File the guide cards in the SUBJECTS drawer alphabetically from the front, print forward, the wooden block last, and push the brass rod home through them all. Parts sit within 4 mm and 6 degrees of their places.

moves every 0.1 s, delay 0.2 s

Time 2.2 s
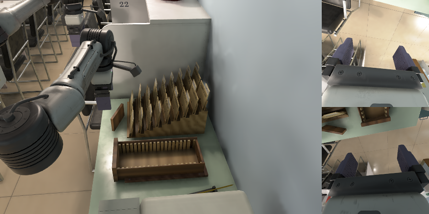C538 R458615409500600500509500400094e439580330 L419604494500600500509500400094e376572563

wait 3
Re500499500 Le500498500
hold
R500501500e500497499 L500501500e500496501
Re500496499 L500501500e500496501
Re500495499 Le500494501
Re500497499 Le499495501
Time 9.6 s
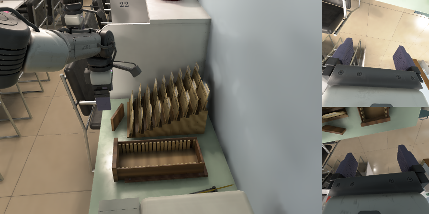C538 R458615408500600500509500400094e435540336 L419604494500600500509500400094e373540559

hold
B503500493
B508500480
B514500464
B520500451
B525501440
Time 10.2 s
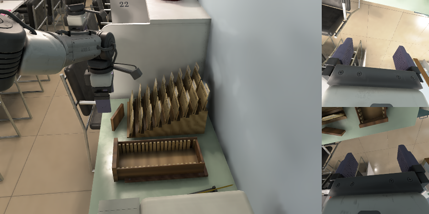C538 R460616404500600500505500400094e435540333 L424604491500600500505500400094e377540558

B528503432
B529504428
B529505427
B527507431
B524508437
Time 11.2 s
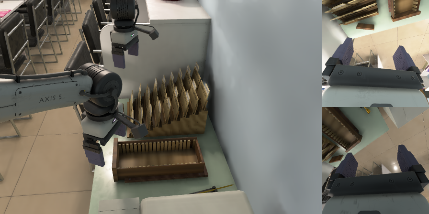C538 R468615356501600500462500407094e415540302 L472604450500600500462500407094e459540530

hold
hold
hold
hold
hold
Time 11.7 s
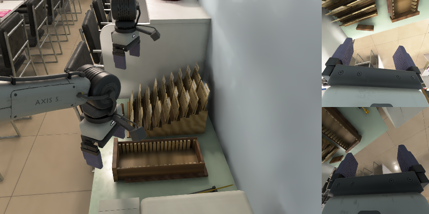C538 R467615355500600500462500408094e413540301 L473604449500600500461500408094e462540529

B501500499
B503501491
B508504477
B514508461
B519511447
B523514436
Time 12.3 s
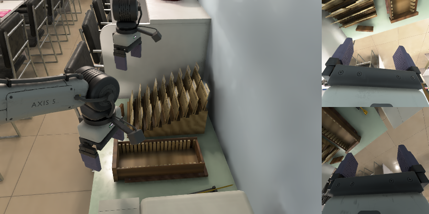C538 R467616352500600500459500409094e411540300 L475605446500600500459500409094e467540526

B524516430
B524517430
B521517433
B518516441
B514514452
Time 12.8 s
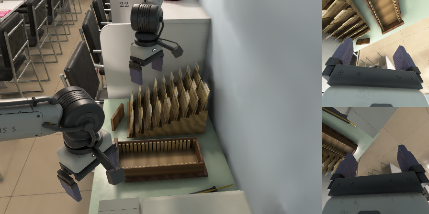C538 R462615332501600500439500421094e396540294 L492604422500600500439500421094e502540501

B509510467
B504505484
hold
hold
hold
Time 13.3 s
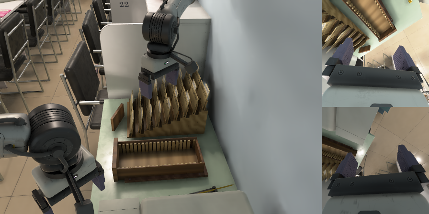C538 R457615321501600500427500431094e385540294 L500604405500600500427500431094e522540482

hold
hold
R499501504500497499500 L502503506500502500460
R497501508500494498500 L505506514500504501460
R494502515500489497500 L508512528499507502460
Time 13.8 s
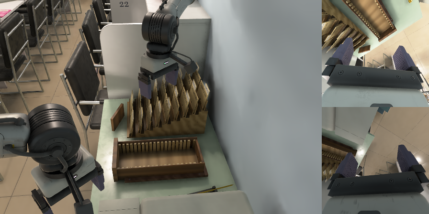C538 R457615321501600500428500431094e385540294 L499604405500600500427500431094e521540482

R493503519500485496500 L512516538499511503500
R492504522500483495500 L514520546499513503460
R493503523500483495500 L515521548498513503460
R492503522500483495500 L515521548498513503460
R492503523500483495500 L515520549498514503460
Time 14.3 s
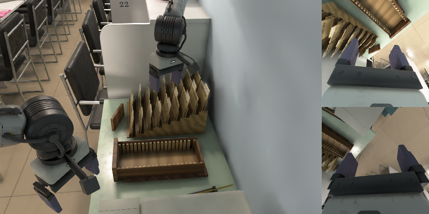C538 R454617330508600501447505415094e384541293 L506612423496600499417496445068e518533495

R492504523500483495500e500501500 L515521548499514504460
R492503523500482495500 L515521548499514504468
R492503522500482495500 L515521548498514503500
R492504523500483495500 L514521549498513503500
R492506523500483495500 L514523548499513503500
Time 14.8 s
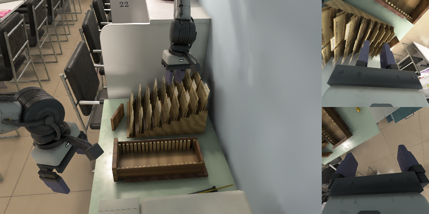C538 R450618343516599504477508403094e383542294 L514624449488599498406488468023e513523509

R492507523500483495500 L513526544499513503500
R492508522500483495500 L508533535499511502500
R492510523500483495500 L503538525499508501500
R492512522500482495500e505506506 L499532512
R492514522500482495500e506506506 L498521505
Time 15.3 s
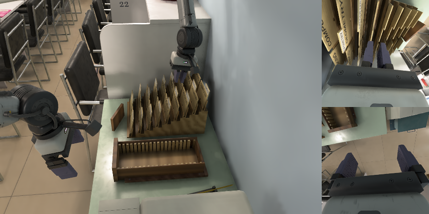C538 R446622355524597510510508401094e383545295 L521639471483599498402483489014e511522512

R493517521500483495500e505509507 L499510501
R492521522500483495500e504513509
R492525521500483495500e504514511
R493529519500483495500e505516512
R494534518500483495500e505518514
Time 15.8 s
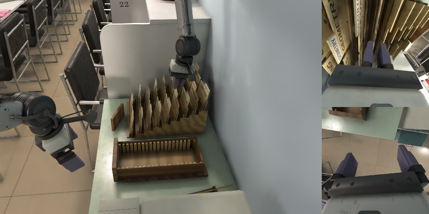C538 R442631367528594518542505409094e386550299 L520647473483599498402483491014e511529509

R494536516500485495500e505518515
R496529511500489497500e504514513
R497519506500494498500e502509509
R499509502500497499500e501505504
Re500502501
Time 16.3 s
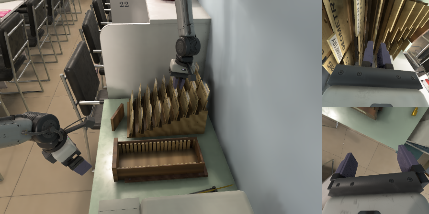C538 R439648375529592525564501423094e388559306 L520646473483599498402483491014e511529509

hold
hold
L500504500
L499509499500501501500
L499515499
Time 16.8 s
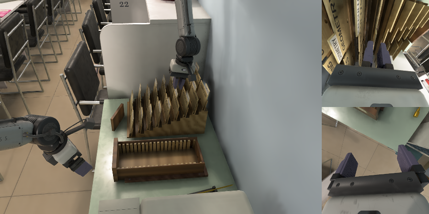C538 R439649375530592526565500424094e389560307 L520647473483599498402483491014e511529509

L499518500
L498516500e502511491
L499511500
R500500500 L501505500
hold
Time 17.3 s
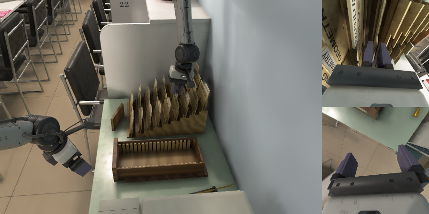C538 R439649375530592526565500424094e389560307 L519654473482598499402482492014e512535506

hold
L500500499500500500486
hold
hold
hold
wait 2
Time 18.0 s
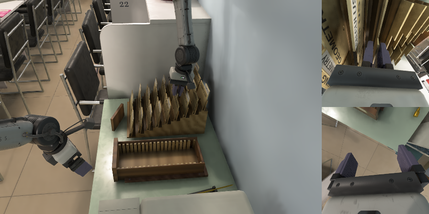C538 R439649375530592526565500424094e388560307 L520655473482598499402482492011e512536505

hold
hold
L500493500
L501484500
L502469499
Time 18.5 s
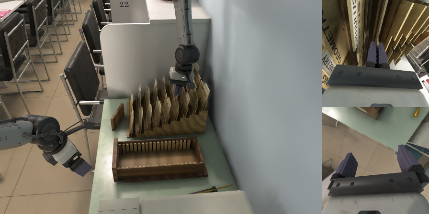C538 R439649375530592526565500424094e388560307 L520655473482598499402482492003e512536505

L501457497
L495452490500500499500
L486455482500500498500
L476466472500500498500
L468480465500500498500
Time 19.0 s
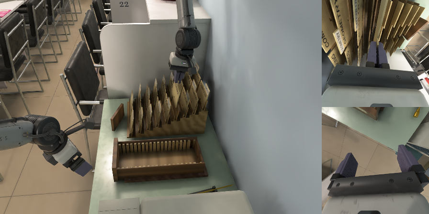C538 R439649375530592526565500424094e388560307 L519635470484599499402484492003e511523512

L464493460500500497500
L462502459501500497500
L462508461501500497500
L463512461500500497500
L464515462499500497500e505538473
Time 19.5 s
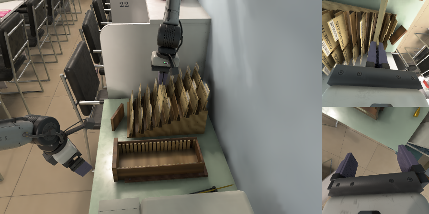C538 R439649375530592526565500424094e389560307 L501629451489599500401489492002e512524511

L464518462500500497500
L465520463500500497500
L465523464501500497500
L466525465501500497500
L467527466500500497500
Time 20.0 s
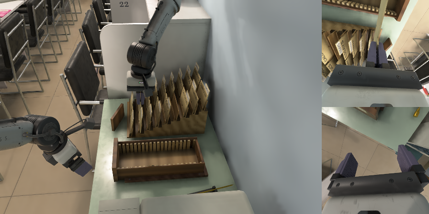C538 R439649375530592526565500424094e389560307 L481638432495600500400495492002e513545496

L470528469500500497500
L474529474500500498500
L484524483
L493518492
L499510498500500499500
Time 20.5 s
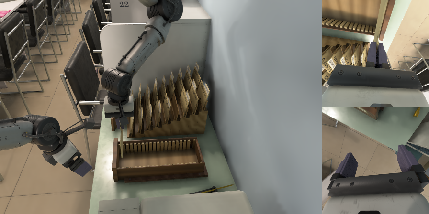C538 R439649375530592526565500424094e389560307 L465653416499600500400499492002e505568478

hold
hold
hold
L500506500e501500497
L500513500
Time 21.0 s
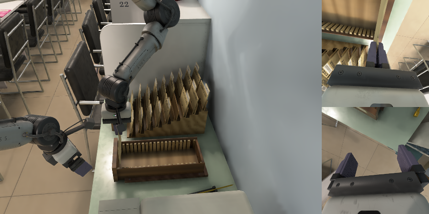C538 R439649375530592526565500424094e389560307 L464657415500600500400500492002e502571476

L500518500
L500521501
L500525500
L500528500
L499525500
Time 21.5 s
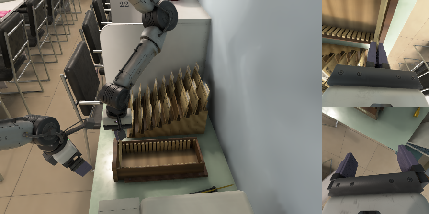C538 R439649375530592526565500424094e388560307 L464665415500600500400500492002e500574473

L500518500500500500511
L500509500
hold
hold
hold
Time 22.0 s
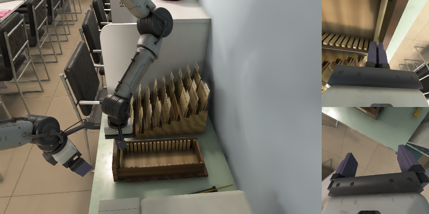C538 R439649375530592526565500424094e389560307 L464675415500600500400500492004e496578471

hold
hold
hold
L500499500
L500494500
L501486501
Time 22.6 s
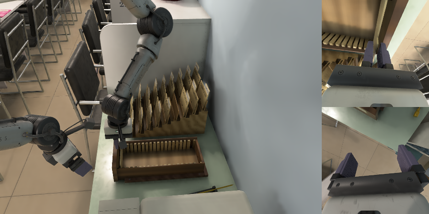C538 R439649375530592526565500424094e388560307 L464675415500600500400500492013e496578471

L502475505
L504469511e515482516
L509475525499500502500e516477524
L513485537499500503500
L515492548500500503500
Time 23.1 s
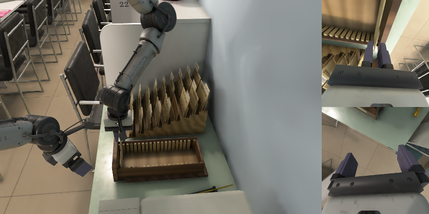C538 R439649375530592526565500424094e388560307 L465665417500600500400500492013e500573475

L516494550500500503500
L517495550500500504500
L517496550500500504500
L516496550500500504500
L516496550500500503500
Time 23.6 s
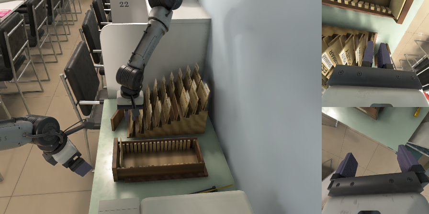C538 R439649375530592526565500424094e388560307 L473660440494600500401494492013e506558493

L517496550499500503500
L517496550499500503500
L516495551500500504500
L516495549500500504500
L516498547500500503500
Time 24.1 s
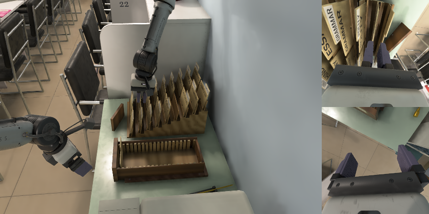C538 R439649375530592526565500424094e388560307 L483658467488599499401488492013e508543507

L514501542500500503500
L508505529
L504508515
L500507506
hold
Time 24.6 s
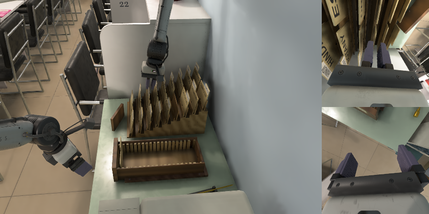C538 R439649375530592526565500424094e388560307 L491657490483598499402482492013e508533512

hold
hold
L498508499e502507494
L496515499
L496519497
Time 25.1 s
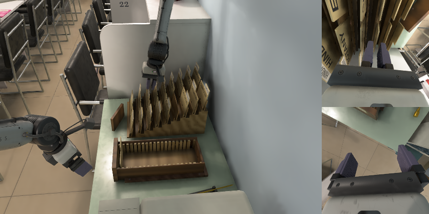C538 R439649375530592526565500424094e388560307 L491659491482598499402482492013e508534511

L496517499
L498511500
hold
hold
L500499500500500500486
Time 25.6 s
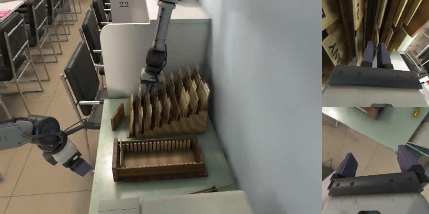C538 R439649375530592526565500424094e389560307 L489667490482598499402482492013e507542508

hold
hold
hold
hold
hold
hold
